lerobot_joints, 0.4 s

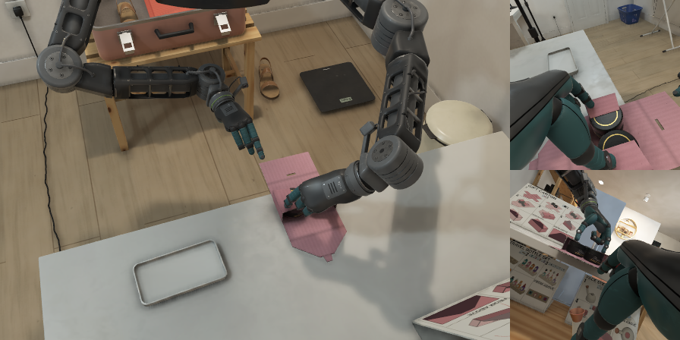R joints 60 22 -107 116 -33 -74 108, 431 115 810, 58 42 -70, 69 21 69, 67, tips 15 -9 124, 15 102 125, 6 44 74, -10 40 66. L joints 84 36 -86 51 128 -81 -51, 621 222 894, -35 -12 -93, -35 94 1, 50, tips 16 -3 124, 15 -93 125, 6 -44 74, -10 -40 66. Torso joints 249. Base. Camera 1182 97 1723, -61 1 -80, 0 100 1
{"right_j1.pos": 59.6, "right_j2.pos": 21.7, "right_j3.pos": -107.5, "right_j4.pos": 116.2, "right_j5.pos": -33.1, "right_j6.pos": -73.9, "right_j7.pos": 108.4, "right_grip.pos": 69, "right_thumb_x.pos": 15.2, "right_thumb_y.pos": -8.7, "right_thumb_z.pos": 124.1, "right_index_x.pos": 14.9, "right_index_y.pos": 102.1, "right_index_z.pos": 124.9, "right_middle_x.pos": 6.4, "right_middle_y.pos": 43.8, "right_middle_z.pos": 74.4, "right_ring_x.pos": -10.1, "right_ring_y.pos": 40.0, "right_ring_z.pos": 66.2, "left_j1.pos": 83.5, "left_j2.pos": 35.8, "left_j3.pos": -86.2, "left_j4.pos": 51.4, "left_j5.pos": 127.5, "left_j6.pos": -81.2, "left_j7.pos": -51.3, "left_grip.pos": 53, "left_thumb_x.pos": 15.5, "left_thumb_y.pos": -2.9, "left_thumb_z.pos": 124.3, "left_index_x.pos": 15.5, "left_index_y.pos": -92.9, "left_index_z.pos": 125.4, "left_middle_x.pos": 6.4, "left_middle_y.pos": -43.8, "left_middle_z.pos": 74.2, "left_ring_x.pos": -10.1, "left_ring_y.pos": -40.3, "left_ring_z.pos": 66.1, "t1.pos": 248.6, "forward.pos": 0.0, "left.pos": 0.0, "turn_left.pos": 0.0}

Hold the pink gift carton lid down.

{"right_j1.pos": 61.7, "right_j2.pos": 19.7, "right_j3.pos": -105.8, "right_j4.pos": 112.0, "right_j5.pos": -33.3, "right_j6.pos": -72.3, "right_j7.pos": 108.3, "right_grip.pos": 69, "right_thumb_x.pos": 15.2, "right_thumb_y.pos": -8.7, "right_thumb_z.pos": 124.2, "right_index_x.pos": 15.0, "right_index_y.pos": 102.0, "right_index_z.pos": 125.2, "right_middle_x.pos": 6.4, "right_middle_y.pos": 43.2, "right_middle_z.pos": 73.8, "right_ring_x.pos": -10.1, "right_ring_y.pos": 40.0, "right_ring_z.pos": 66.3, "left_j1.pos": 83.2, "left_j2.pos": 36.0, "left_j3.pos": -86.5, "left_j4.pos": 51.9, "left_j5.pos": 127.2, "left_j6.pos": -80.9, "left_j7.pos": -51.0, "left_grip.pos": 49, "left_thumb_x.pos": 14.5, "left_thumb_y.pos": -4.9, "left_thumb_z.pos": 124.3, "left_index_x.pos": 15.4, "left_index_y.pos": -90.9, "left_index_z.pos": 125.5, "left_middle_x.pos": 6.4, "left_middle_y.pos": -43.8, "left_middle_z.pos": 72.6, "left_ring_x.pos": -10.1, "left_ring_y.pos": -40.3, "left_ring_z.pos": 64.8, "t1.pos": 248.1, "forward.pos": 0.0, "left.pos": 0.0, "turn_left.pos": 0.0}
